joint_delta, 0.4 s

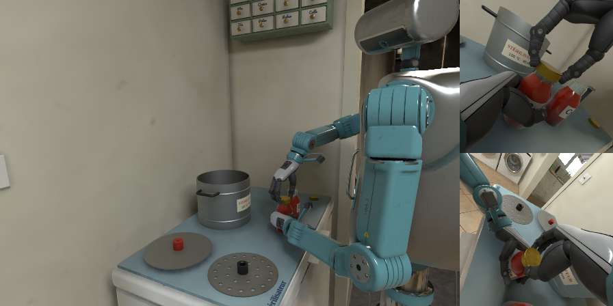R joints 69 40 -88 117 56 -51 19, 392 -50 139, 0 -1 -100, 46 89 0, 36, tips 14 21 124, 24 73 125, 7 72 124. L joints 1 7 -37 88 68 -10 15, 391 -81 57, 10 -96 -27, -99 -10 0, 21, tips 15 -29 122, 21 -68 123, 4 -63 123. Torso joints 415. Base. Camera -12 837 504, 57 -80 -19, -81 -58 -4

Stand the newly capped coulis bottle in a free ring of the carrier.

R398431563574204211962485t505526493i498487497m500489496 L496493507499485494502485t503478493i500512498m500510495 B500500500
